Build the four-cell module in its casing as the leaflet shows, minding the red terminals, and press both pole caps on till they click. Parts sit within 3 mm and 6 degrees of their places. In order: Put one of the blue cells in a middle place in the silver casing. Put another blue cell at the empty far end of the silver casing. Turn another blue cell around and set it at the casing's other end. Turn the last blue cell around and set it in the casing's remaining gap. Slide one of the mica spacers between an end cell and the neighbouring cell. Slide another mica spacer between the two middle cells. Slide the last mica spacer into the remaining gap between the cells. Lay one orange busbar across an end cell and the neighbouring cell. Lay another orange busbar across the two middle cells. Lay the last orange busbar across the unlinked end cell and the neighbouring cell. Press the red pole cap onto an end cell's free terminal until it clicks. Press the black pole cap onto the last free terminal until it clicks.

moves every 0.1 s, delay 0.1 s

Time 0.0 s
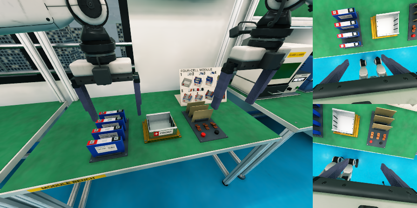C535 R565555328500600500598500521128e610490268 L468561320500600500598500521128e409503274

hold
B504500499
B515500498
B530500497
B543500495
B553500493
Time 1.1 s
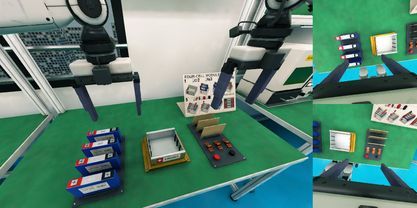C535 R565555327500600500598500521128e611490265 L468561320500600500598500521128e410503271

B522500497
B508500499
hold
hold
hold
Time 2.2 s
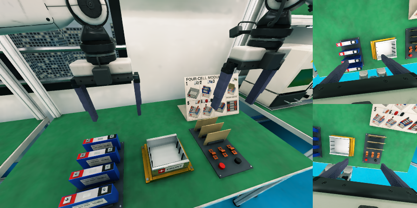C535 R565555327500600500598500521128e610490268 L468561320500600500598500521128e409503274

R509499501501505500500
R513498501502507501500
R518498501502509501500e509503489
R522498501502511501500e509504487
R524499500502514502500e511506485
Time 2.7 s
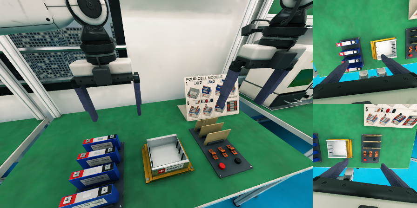C535 R572554328499600502600501508128e613492265 L468561320500600500598500521128e409503274

R527500499502516503500e513509484
R530501498502517503500e515511483
R531503497501518503500e516514483
R531506497501519504500e516516484
R531509496500519505500e516519483
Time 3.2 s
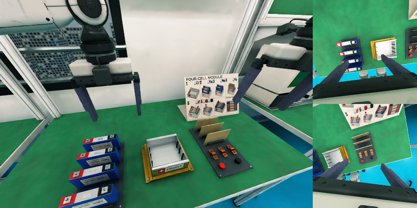C535 R587555327494600507597507476128e621497256 L468561320500600500598500521128e409503274

R529513495499520506500
R526516495499520506500
R522519495498520507500e515527488
R517523495497519507500e515531492
R513526497496518507500e513532496
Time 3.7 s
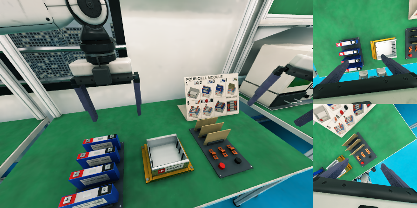C535 R601563324484598509579519442128e630510247 L468561320500600500598500521128e409503275

R507527498495516507500e511532500
R501528500494515507500e509532504
R496529503494514506500e507531507
R491528505494512505500e504528513
R487526506493510504500e502527517
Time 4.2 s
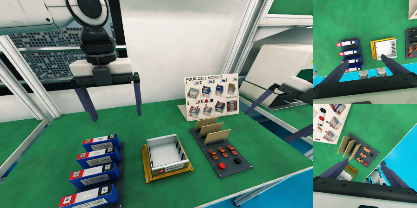C535 R603579325473596506556521420128e636528248 L468561320500600500598500521128e409503274

R484523507493509503500e501526519
R481520509494508502500e499520520
R480517510495507500500e497515522
R479515511495506498500e495513524
R480512511495505497500e493510525
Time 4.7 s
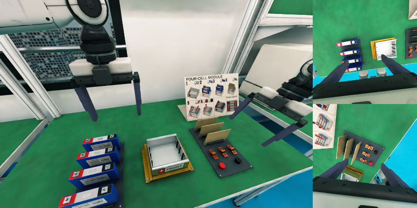C535 R593590329470595499542513410128e635540258 L468561320500600500598500521128e409503274

R481509511496505496500e493504524 Le499498500
R483506511497505495500e492500522 Le499500499
R485502513499505493500e491497522 Le500502499
R488501512499504493500e490496520
R490499510499504493500e491494517
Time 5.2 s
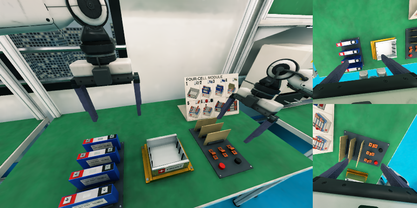C535 R584593336479598496534503406128e631542271 L468561320500600500598500521128e409503274

R493498509500504493500e491491515
R495497509501503493500e493491512
R496496509502503493500e493490511
R497496507501504493500e494490509
R499496506501503494500e495491507
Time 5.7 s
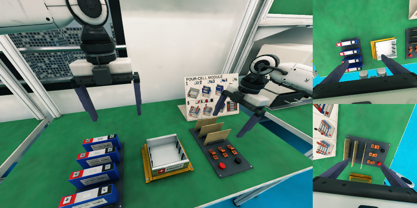C535 R580592341492600498527500404128e627538280 L468561320500600500598500521128e409503274

R500496505501503495500e496492505
R500496505502502497500
R500497503501501498500
R500498502501501498500
hold
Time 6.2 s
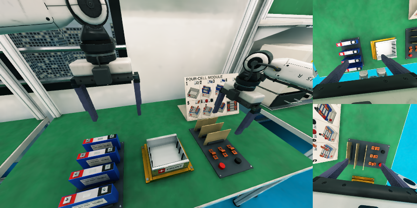C535 R580590343499600500523500403128e624534283 L468561320500600500598500521128e409503274

R500500500500500500500
hold
hold
R500508500500500500467 L495507499500508500493
R500516500500500500460 L489514498500516500478
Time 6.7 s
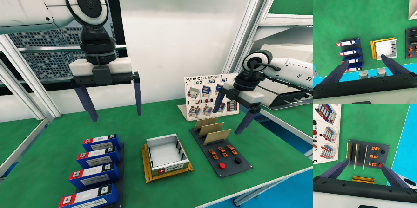C535 R580590343500600500523500403128e624534283 L468561320500600500598500519128e409503274

R500522500500500500460 L483522497500525500500
R500524500500500500460 L478528496500532500463
R501521500500499500460 L476531495500535500500e475521495
R500514500500499500460 L476532495500536500474e477520493
R500507500500500500465 L476532495500536500500e478521492
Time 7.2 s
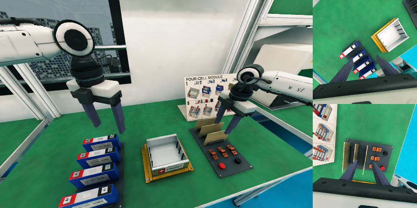C535 R581602343500600500524500403046e625537283 L457575318500600500594500465081e399513273

L476531495500536500485e479521491
L476530495500536500500
L476531495500535501488
L478529495500533501500
L480525496500530500494
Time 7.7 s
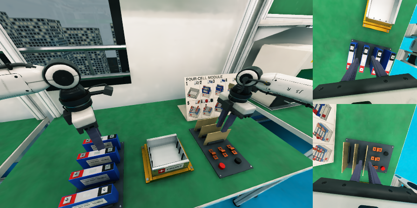C535 R581603343500600500523500403022e625537283 L444592316500600500552500414049e387524268

L485519497500523500500
L490513498500515500500
L495506499500507501500
hold
L500500500500500500500
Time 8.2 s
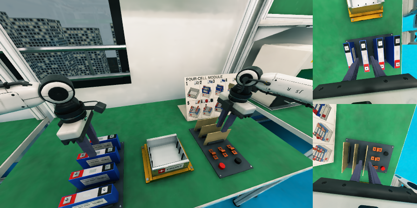C535 R581603343500600500523500403022e625537283 L438600314500600500523500403043e382531264

hold
L500501500
L501507500500500500500
L502514499e501503502
L501519499e501504502
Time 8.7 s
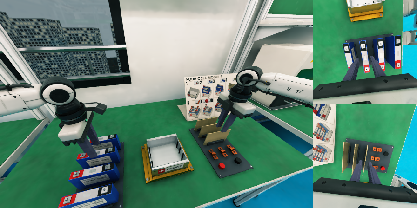C535 R581603343500600500523500403022e625537283 L438602314500600500523500403043e382531264

L500521500
L500519500
L499514500500500500460
L500508500500500500460
L501502501500500500460
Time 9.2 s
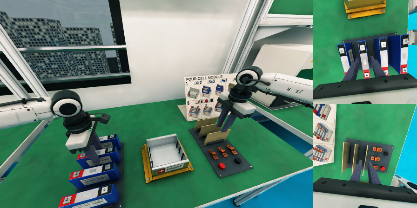C535 R581603343500600500523500403022e625537283 L438612314500600500523500403042e382535265

L501500500500500500469
hold
hold
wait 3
L501490500
L503479500
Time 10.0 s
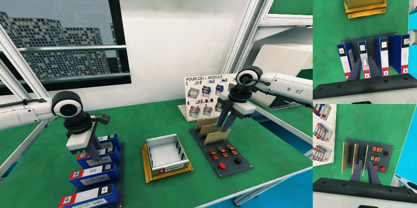C535 R581603343500600500523500403022e625537283 L438612314500600500523500403026e382535265

L512468503
L523463505
L535469507e522482519
L544477508e529485524
L547481508e533488525
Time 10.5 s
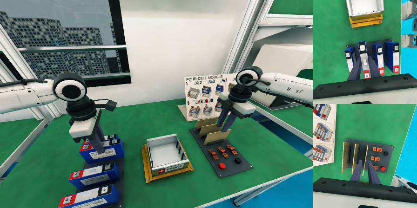C535 R581603343500600500523500403022e625537283 L448598316500600499523499403026e389528270

L548481508e534490523
L548484508e538490522
L548488508e540491520
L549491509e541494518
L550494508e543497516
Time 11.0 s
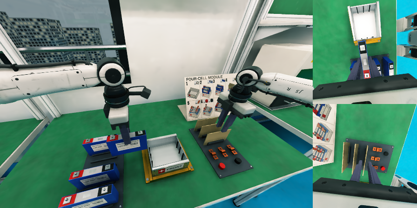C535 R581603343500600500523500403022e625537283 L474591320500600499523499403026e409523283

L550497508e545500514
L548497508e545501511
L544497507e542499507
L539497506e539499504
L529497505e528500501
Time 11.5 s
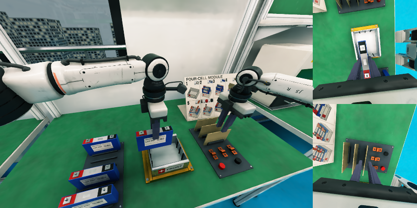C535 R580603343500600500523500403022e625537283 L500590325500600499523499403026e434523290

L519497504e519500500
L509497502
hold
L499497500
L499497500
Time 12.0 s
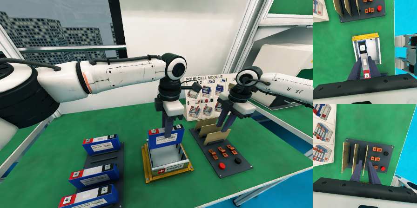C535 R580603343500600500523500403022e625537283 L510590326500600500523500403026e444524291

hold
hold
L500497499
hold
L500497499
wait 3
L500503500
L500509500
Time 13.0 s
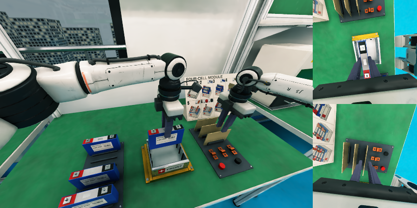C535 R581603343500600500523500403022e625537283 L510590326500600500523500403026e443523291

L500514500
L500514500
L500515499
L500515499
L500515499
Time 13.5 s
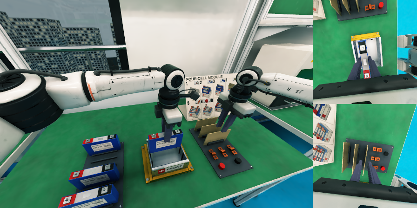C535 R581603343500600500523500403022e625537283 L510598326500600500523500403027e443528292

L500514500e500506501
L500514500e501505501
L500514499e501506501
L500511499e500507501
L500509500500500500511e500503500
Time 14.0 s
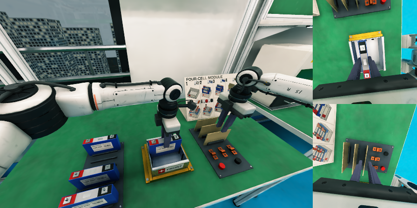C535 R581603343500600500523500403022e625537283 L510608326500600500523500403026e443533293

L500504500
L500500500
hold
hold
hold
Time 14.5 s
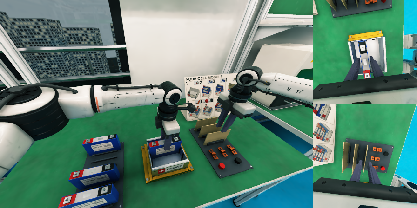C535 R581603343500600500523500403022e625537283 L510610326500600500523500403037e443533293

hold
L500491499
L500480499
L497471498
L492468495
L480477486
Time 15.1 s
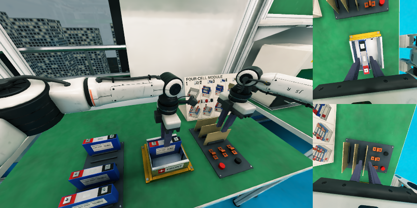C535 R580603343500600500523500403022e625537283 L509601325500600500523500403037e442530292

L469490477500500500503e460488494
L462498473e455491492
L460502471e453495489
L459503471e455498487
L459503471e456499484
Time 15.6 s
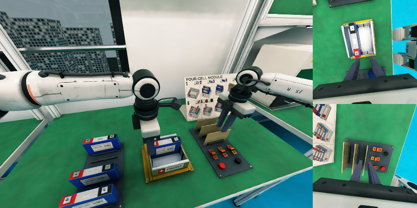C535 R581603343500600500523500403022e625537283 L491597312500600501523501403040e422524289

L459504470e457499481
L459504470
L459503470
L460503470499500501503
L460504470
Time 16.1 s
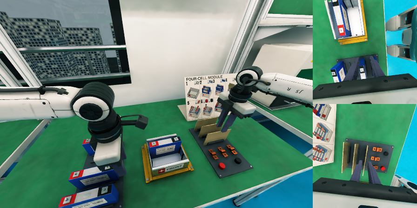C535 R581603343500600500523500403022e625537283 L469598296501600501523501403040e398524277

L460504471e463503466
L463503474e467503465
L468502477e474505468
L476502482e480505474
L484501488e488503482
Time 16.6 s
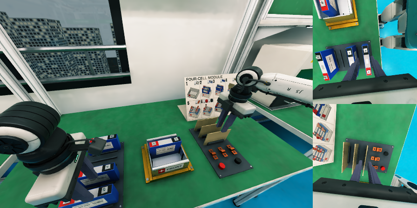C535 R581603343500600500523500403022e625537283 L449600282500600501523501403043e379527259

L492501494
hold
hold
hold
hold
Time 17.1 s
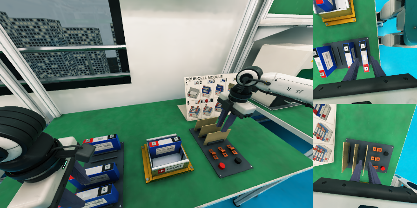C535 R581603343500600500523500403022e625537283 L446600280500600500523500403043e376527254

hold
L500500501
hold
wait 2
L500507501
L500515501
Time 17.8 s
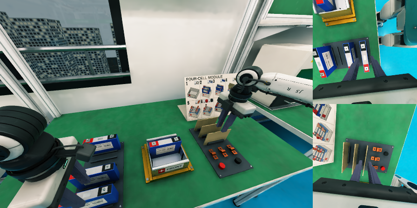C535 R581603343500600500523500403022e625537283 L446600280500600500523500403043e376527254

L500520500
L500521500500500499500
L499518500
L499514500500500500460
L500508500500500500460
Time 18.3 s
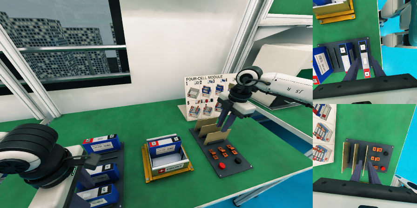C535 R581603343500600500523500403022e625537283 L446610280500600500523499403043e376533255

L501503500500500500460
L501500500500500500462
hold
hold
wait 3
L501489500
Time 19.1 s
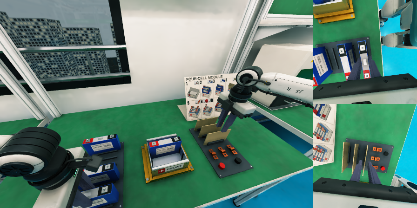C535 R581603343500600500523500403022e625537283 L446612280500600500523500403026e376534256

L503478501
L511469506e510481509
L522465511e519477520
L534470516e528479530
L542478519e535483535
